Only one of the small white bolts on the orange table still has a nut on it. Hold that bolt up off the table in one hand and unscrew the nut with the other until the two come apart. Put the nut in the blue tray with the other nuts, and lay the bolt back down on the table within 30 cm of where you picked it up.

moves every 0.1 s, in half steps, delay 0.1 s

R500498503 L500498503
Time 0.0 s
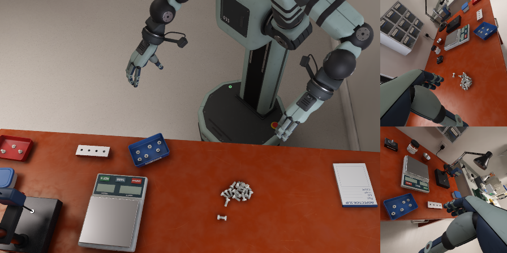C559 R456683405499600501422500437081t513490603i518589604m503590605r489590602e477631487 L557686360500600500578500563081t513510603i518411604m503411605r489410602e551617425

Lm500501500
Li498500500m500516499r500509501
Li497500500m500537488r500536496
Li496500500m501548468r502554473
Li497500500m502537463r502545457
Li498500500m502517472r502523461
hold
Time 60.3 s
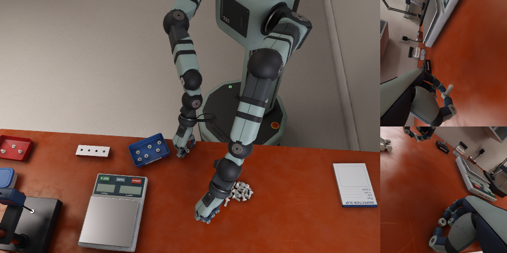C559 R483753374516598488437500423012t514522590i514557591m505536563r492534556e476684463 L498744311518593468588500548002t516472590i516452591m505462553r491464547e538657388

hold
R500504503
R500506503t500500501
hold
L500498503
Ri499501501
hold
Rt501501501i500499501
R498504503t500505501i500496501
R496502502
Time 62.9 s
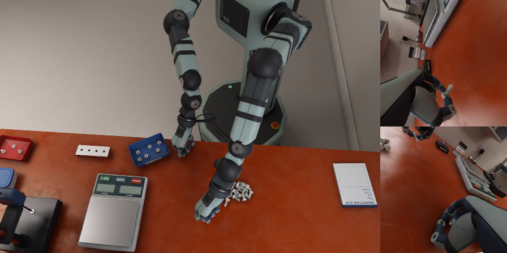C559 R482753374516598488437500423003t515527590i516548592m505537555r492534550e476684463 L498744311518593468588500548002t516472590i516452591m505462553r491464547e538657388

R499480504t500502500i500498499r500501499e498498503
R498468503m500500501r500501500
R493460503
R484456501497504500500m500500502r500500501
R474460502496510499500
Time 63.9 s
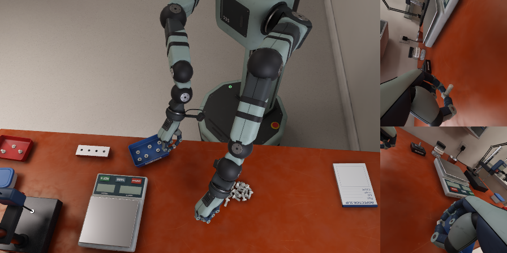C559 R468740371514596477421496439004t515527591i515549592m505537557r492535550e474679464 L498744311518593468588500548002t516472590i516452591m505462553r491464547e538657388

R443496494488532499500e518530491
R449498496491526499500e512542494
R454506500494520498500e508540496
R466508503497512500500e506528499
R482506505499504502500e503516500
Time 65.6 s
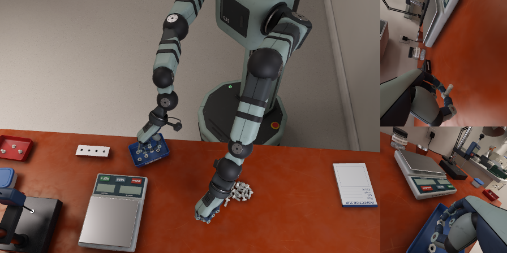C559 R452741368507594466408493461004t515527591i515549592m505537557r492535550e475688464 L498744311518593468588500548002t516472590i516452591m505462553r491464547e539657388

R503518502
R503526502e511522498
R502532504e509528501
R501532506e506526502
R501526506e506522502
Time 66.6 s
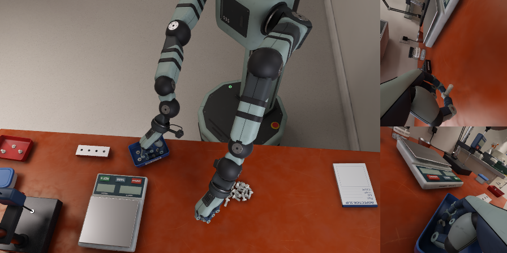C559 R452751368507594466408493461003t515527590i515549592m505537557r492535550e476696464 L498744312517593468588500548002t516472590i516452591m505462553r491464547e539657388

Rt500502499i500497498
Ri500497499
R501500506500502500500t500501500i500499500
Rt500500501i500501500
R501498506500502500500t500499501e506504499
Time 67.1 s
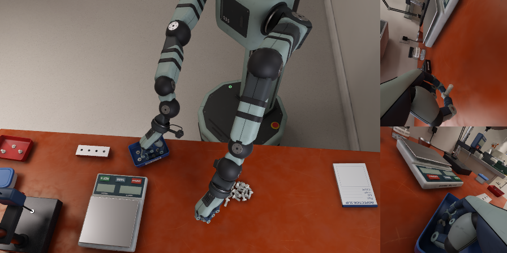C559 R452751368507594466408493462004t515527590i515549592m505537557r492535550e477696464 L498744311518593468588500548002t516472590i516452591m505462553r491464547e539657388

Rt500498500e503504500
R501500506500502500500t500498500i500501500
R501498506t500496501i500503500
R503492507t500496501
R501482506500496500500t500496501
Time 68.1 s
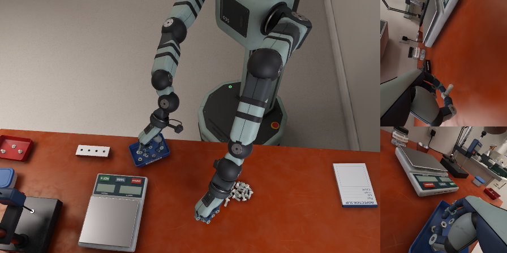C559 R453741370507594466408493461009t515524590i515554592m505536560r492534553e470692467 L498745311518593468588500548002t516472590i516452591m505462553r491464547e538658388

R519442553 L500520503
R520444555m500500501 L502518504t501494498
R518450551 L500514503
R514462539501500498500 L500510503
R509476526r500500501 L500506503
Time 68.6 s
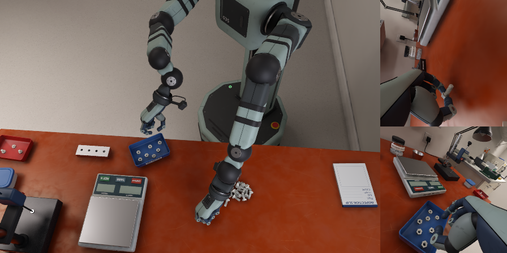C559 R457726382507594465408492461008t514525590i515554592m505537562r492533555e461691472 L498750311518593468588500548003t516472590i516452591m505462553r491464547e538661387

R505488513
R503496507 L500498503
hold
hold
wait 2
R500500503
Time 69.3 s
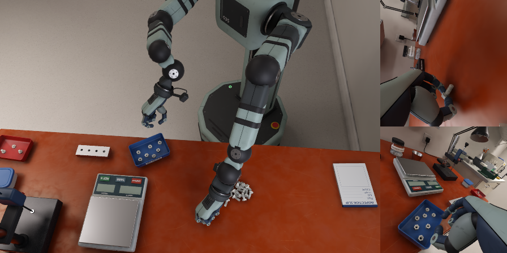C559 R457724384507594466408493461008t514525590i515554592m505537562r492533556e461690472 L498751311517593468588500548003t516473591i516452591m505462553r491464547e538662387

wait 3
Lt500496499i500503499
L500498503501502498500t500499500i500501500
Lt500501500i500499500
L502498504500502500500
Lt500501499i500499499
L500494503t500501499
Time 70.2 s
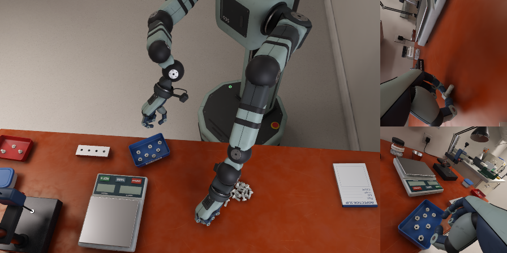C559 R457724384507594466408493461008t514525590i515554592m505537562r492533556e461690472 L498751311518593468588499547005t516474591i516451591m505462553r491464547e538662386

L500488503t500505500i500495500
L500478503499496502500t499506500i499492500m500501504r500501504
L499462504t499503500i499494500m500500505
L503444507t499500500i499497500m500500505r500501504
L507430515t499498500m500500505r500501504
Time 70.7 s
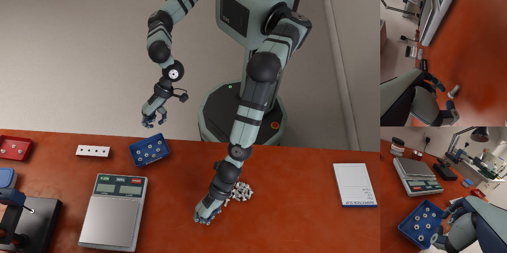C559 R457724384507594466408493461008t514525590i515554592m505537562r492533556e461690472 L498745312517593468588500548013t515479590i515444591m505463557r491465550e539656388

L510422524m500501504r500501504
L514418529m500501504
L515422530r500500502
L513440526
L507460517
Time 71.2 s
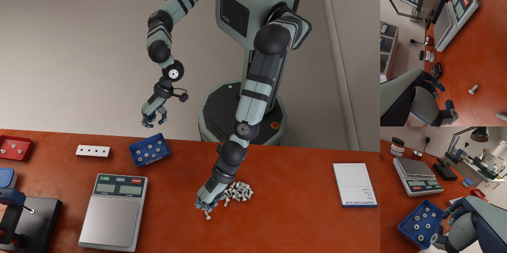C559 R457724385507594466408493461008t514525590i515554592m505537562r492533556e461690472 L502724318517593468587500548011t515477590i515444591m505464562r491466555e543639397

L504480508
hold
hold
hold
hold
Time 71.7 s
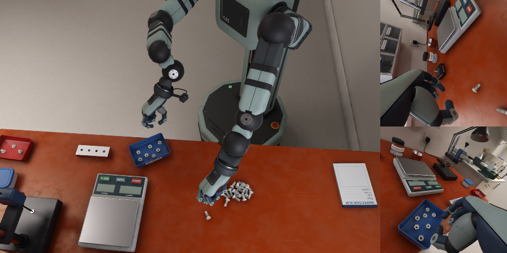C559 R457724384507594466408493461008t514525590i515554592m505537562r492533556e461690472 L502721319517593468587500549011t515477590i515444591m505464563r491466555e544637398

hold
hold
hold
hold
hold
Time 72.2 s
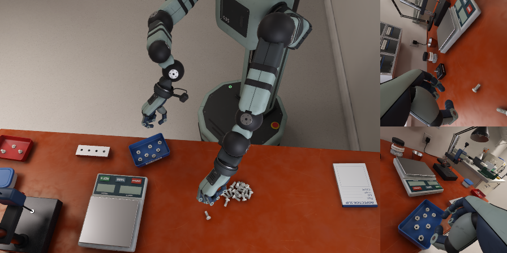C559 R457724384507594466408493461008t514525590i515554592m505537562r492533556e461690472 L502721319517593468587500549011t515477590i515444591m505464563r491466555e544637398

hold
hold
hold
hold
hold
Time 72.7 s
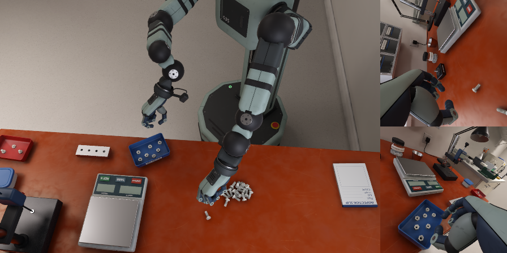C559 R457724384507594466408493461008t514525590i515554592m505537562r492533556e461690472 L502721319517593468587500549011t515477590i515444591m505464563r491466555e544637398

done
